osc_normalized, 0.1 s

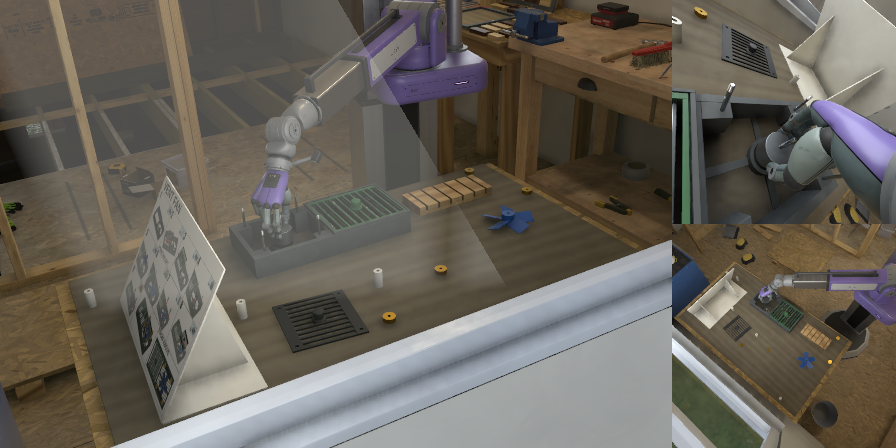R 590 -546 67, 1 0 -100, 82 -57 1, 39, tips 15 19 122, 24 74 123, 5 72 123, -8 29 64, -17 31 57. Base. Camera 2057 -758 870, -85 20 -48, 27 96 -7

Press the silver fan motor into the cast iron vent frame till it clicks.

[0.000, 0.000, 0.000, 0.000, 0.000, 0.000, 0.47, 0.000, 0.000, 0.000, 0.000, 0.000, 0.000, 0.000, 0.000, 0.000, 0.000, 0.000, 0.000, 0.000, 0.000, 0.000, 0.000, 0.000, 0.000]
